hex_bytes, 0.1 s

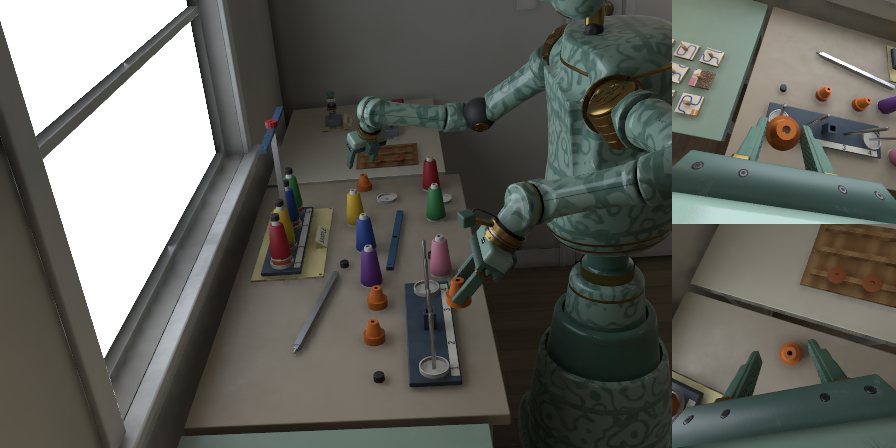R -18 840 2071, -24 85 47, 89 0 46, 64. L 143 747 1170, -61 79 3, 5 1 100, 45. Base. Camera 936, -5 45 89, 99 11 0

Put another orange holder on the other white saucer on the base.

7B48168968008008006A18837FD879800800800A9D800800800
